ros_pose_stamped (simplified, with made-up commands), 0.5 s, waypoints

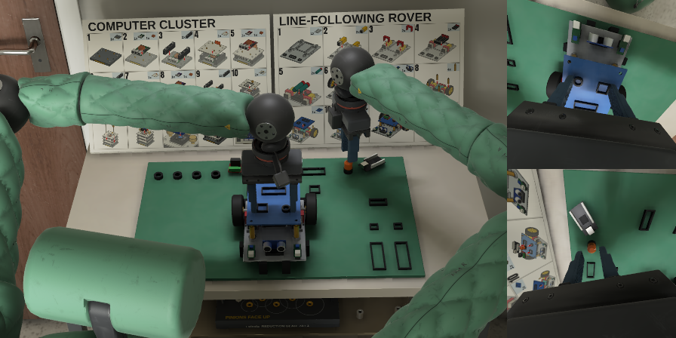R 861 -205 66, 0 0 -100, -90 -44 -1, 30. L 629 -86 99, 0 0 -100, -19 98 0, 64. Camera -556 -355 1190, 75 19 -64, 21 -98 -4
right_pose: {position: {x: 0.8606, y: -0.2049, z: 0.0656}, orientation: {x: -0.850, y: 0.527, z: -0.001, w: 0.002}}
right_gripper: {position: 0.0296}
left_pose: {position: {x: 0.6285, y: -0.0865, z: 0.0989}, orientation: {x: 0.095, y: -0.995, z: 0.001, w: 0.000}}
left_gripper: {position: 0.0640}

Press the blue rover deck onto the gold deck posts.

right_pose: {position: {x: 0.8607, y: -0.2047, z: 0.0656}, orientation: {x: -0.849, y: 0.528, z: -0.001, w: 0.002}}
left_pose: {position: {x: 0.6283, y: -0.0866, z: 0.0876}, orientation: {x: 0.095, y: -0.995, z: 0.001, w: 0.000}}
left_gripper: {position: 0.0541}
